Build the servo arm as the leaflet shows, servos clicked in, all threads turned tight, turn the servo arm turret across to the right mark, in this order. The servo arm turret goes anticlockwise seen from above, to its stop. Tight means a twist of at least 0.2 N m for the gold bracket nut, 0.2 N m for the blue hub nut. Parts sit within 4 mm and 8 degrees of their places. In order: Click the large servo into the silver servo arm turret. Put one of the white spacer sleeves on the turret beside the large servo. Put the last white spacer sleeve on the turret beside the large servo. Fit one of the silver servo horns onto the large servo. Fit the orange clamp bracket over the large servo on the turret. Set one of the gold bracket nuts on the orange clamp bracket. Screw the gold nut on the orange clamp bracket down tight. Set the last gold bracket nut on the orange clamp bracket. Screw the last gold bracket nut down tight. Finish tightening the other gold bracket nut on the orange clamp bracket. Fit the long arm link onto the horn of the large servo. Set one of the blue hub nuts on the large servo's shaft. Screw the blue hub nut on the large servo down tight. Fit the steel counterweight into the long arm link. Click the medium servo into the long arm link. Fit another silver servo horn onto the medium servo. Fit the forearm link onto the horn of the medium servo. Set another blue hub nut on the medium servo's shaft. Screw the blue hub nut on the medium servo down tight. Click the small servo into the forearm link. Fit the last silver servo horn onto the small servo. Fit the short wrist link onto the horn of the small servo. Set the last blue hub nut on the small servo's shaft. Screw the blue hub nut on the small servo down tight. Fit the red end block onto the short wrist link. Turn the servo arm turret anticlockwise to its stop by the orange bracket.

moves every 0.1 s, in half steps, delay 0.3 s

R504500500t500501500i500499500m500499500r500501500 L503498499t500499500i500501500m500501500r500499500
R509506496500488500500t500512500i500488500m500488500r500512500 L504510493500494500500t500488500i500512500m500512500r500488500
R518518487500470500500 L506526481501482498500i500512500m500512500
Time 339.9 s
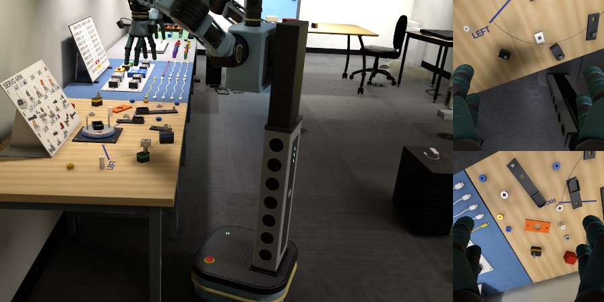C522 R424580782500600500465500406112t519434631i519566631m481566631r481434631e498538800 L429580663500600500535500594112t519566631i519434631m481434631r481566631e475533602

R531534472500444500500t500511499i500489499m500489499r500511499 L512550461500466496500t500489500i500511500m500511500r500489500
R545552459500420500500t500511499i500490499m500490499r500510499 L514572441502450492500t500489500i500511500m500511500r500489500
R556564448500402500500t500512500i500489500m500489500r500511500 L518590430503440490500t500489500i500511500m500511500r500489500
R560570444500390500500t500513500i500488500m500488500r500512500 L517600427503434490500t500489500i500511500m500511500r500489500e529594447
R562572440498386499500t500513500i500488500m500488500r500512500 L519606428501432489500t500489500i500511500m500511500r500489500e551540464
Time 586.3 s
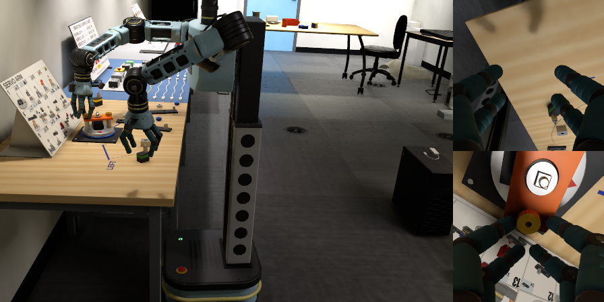C522 R366643688494600495563500422031t519480631i519527631m481508631r481489631e408569755 L442633582504598517403500524054t519535631i519465631m481465631r481535631e507542577

Rr500505500
Rt500510497i500484495m500485492r500514493
Rt500505500i500495500m500498500r500504500
Rt500504499i500493499m500491496r500509496
Rt500513494i500481493m500477486r500524486
Rt500523488i500467482m500464473r500536473
R501498503499502502500t500525486i500465479m500462469r500537469
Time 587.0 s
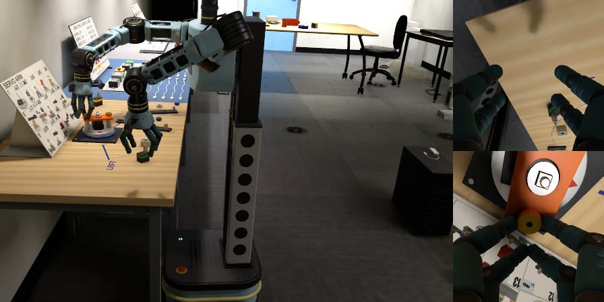C522 R366643689494600495563500422021t519483631i519520630m481505631r481493631e408569755 L442633582504598517403500524054t519535631i519465631m481465631r481535631e507542577

R499498506499506502500t500525487i500465480m500462469r500538470
R497498510499510502500
R496498511500514500500i500465479
R492498514500516500500
R491498516500518500500
R491498516500520500500
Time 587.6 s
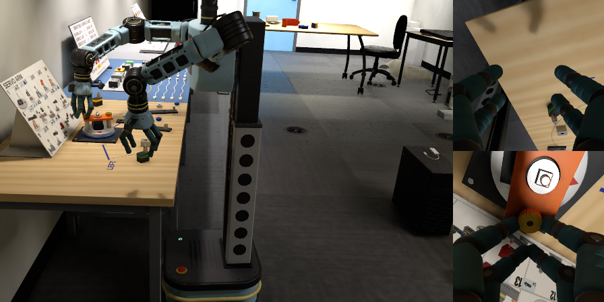C522 R366643689493600495561500421017t519485629i519519630m481504631r481495631e408569755 L442633582504598517403500524054t519535631i519465631m481465631r481535631e507541578

R493496517500522500500t500521489i500462478
R494496515500520500500
hold
hold
hold
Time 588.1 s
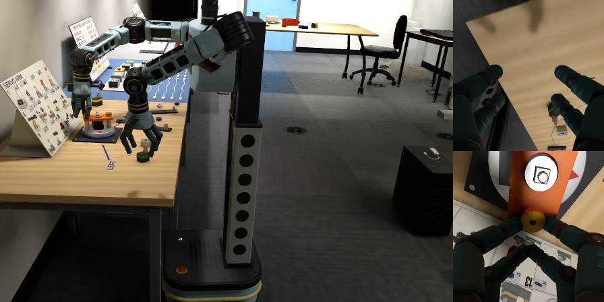C522 R365643690493600495551499414017t518488629i519521630m481504631r481495631e408569756 L442633582504598517403500524054t519535631i519465631m481465631r481535631e507542577

Rt501518490i500461477
hold
R499498511
R500498513
R499498515e502490501
R499498518
R499498518
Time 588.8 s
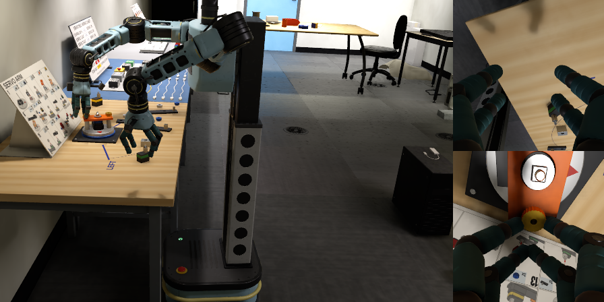C522 R364643690493600495546499411017t519489628i519522630m481504631r481495631e408569756 L442633582504598517403500524054t519535631i519465631m481465631r481535631e507541577

R501498519502504501500t500517492
R501498519502508501500
R501498519502516501500
R500498521503522499500
R501498519503518499500
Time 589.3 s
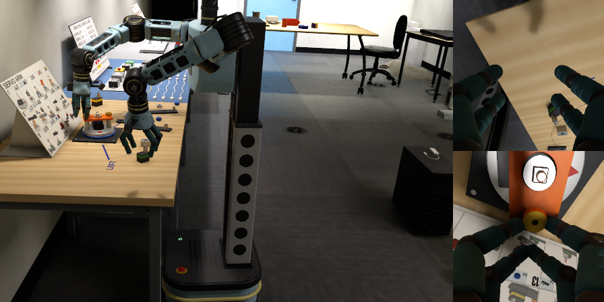C522 R364643690492600495545499411017t518490628i519523631m481504631r481495631e408567757 L442633581504598517403500524054t519535631i519465631m481465631r481535631e507542578

hold
Rt501515492i499458476
hold
R499500515502500501500
hold
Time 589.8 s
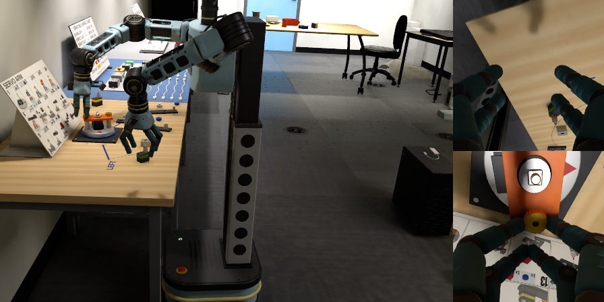C522 R365643691492600496535499406018t518490628i519524631m481504631r481495631e408567757 L442633582504598517403500524054t519535631i519465631m481465631r481535631e507542578

hold
R499500515502506501500
R500500516502512501500
Rt500514493i499458475
hold
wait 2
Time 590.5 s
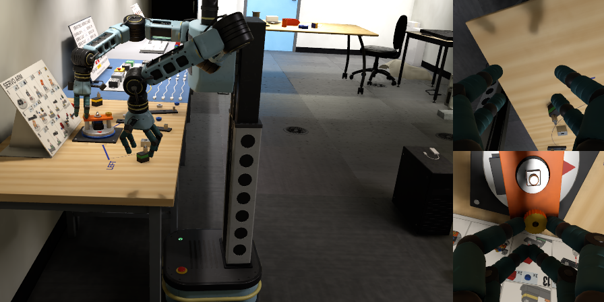C522 R365643692492600496530499405018t518490628i519524631m481504631r481495631e408567757 L442633582504598517403500524054t519535631i519465631m481465631r481535631e507542578

R499500515502508501500
R498500517502512501500
R498500517502512501500i499458475
R499500515i499458475
Ri499458474
Rt501513494i499458474
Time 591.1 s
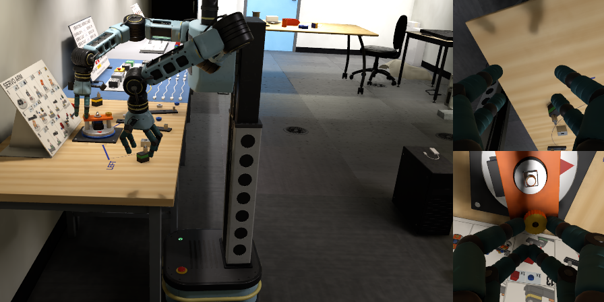C522 R365643692492600497526499403018t518490628i519524631m481504631r481495631e408566757 L442633582504598517403500524054t519535631i519465631m481465631r481535631e507542578

Ri499458474
Ri499458474
R497500514502506501500i498458474
R496500516502514501500i498458474
R495500518502518501500i498458474
Ri498458474
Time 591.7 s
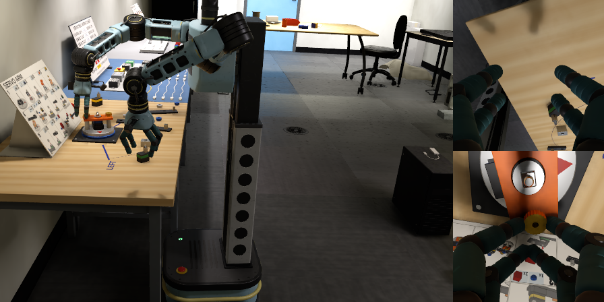C522 R365643692492600497523499403018t518490629i519524631m481504631r481495631e408566757 L442633582504598517403500524054t519535631i519465631m481465631r481535631e507542578

R496500516502508501500i498458474
Ri498458474
Ri498457474
Ri498457474
Ri498457473
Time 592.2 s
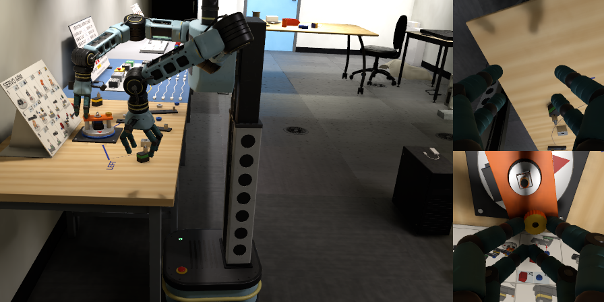C522 R365643692492600498515499401018t518490629i519524631m481504631r481495631e408566757 L442633582504598517403500524054t519535631i519465631m481465631r481535631e507542578

R496500516502506501500t501513494i498457473
R496500516502512501500i498457473
Ri498457473
Ri498457473
Ri498457473
Ri498457473
Ri498457473
